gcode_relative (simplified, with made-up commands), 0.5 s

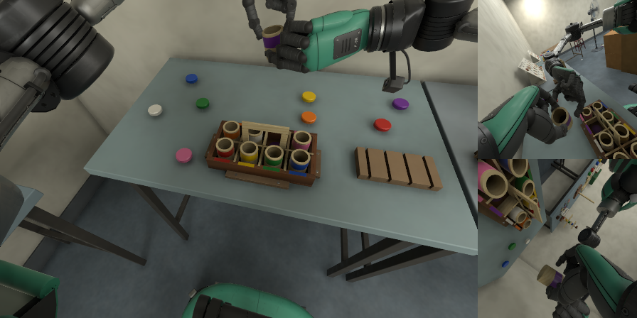R 570 48 222, 60 78 -20, -80 58 -14, 29, tips 15 16 124, 15 78 126, 7 44 74, -10 41 65, -22 39 58. L 587 71 242, -26 -21 -94, 4 97 -23, 21, tips 15 -22 124, 15 -70 125, 7 -45 62, -10 -43 56, -22 -42 51. Base. Camera 159 20 428, 55 18 -81, 24 -97 -5

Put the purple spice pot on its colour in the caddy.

T1 G91 G1 X-17.7 Y-24.3 Z5.6 A0.0 B0.0 C0.0 S29.6
T1 M100 (ring) 0.0 -0.9 2.0
T1 M100 (little) 0.8 -0.1 1.2
T2 G91 G1 X0.0 Y0.0 Z0.0 A0.0 B0.0 C0.0 S5.6
